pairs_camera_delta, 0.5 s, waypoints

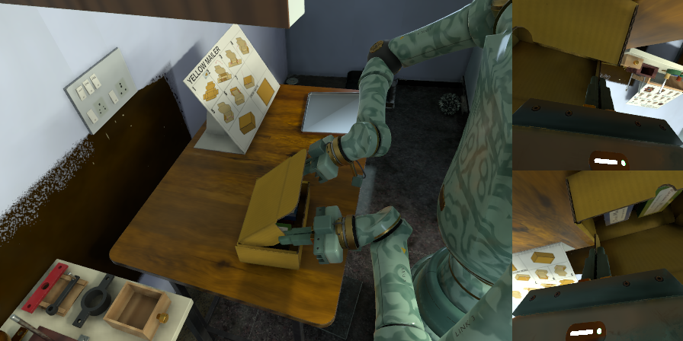R 99 5 860, -71 35 62, -27 67 -69, 2. L 64 147 734, -90 16 41, -17 73 -66, 2. Base. Camera 730, -13 -71 -70

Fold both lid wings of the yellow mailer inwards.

R: position x=+10 y=-4 z=-9 rotation rx=+0.4 ry=-0.2 rz=-1.1 grip=+22 | L: position x=+0 y=-1 z=+2 rotation rx=-0.7 ry=+0.4 rz=+0.5 grip=-2 | base forward=+0 left=+0 turn_left=+0.0
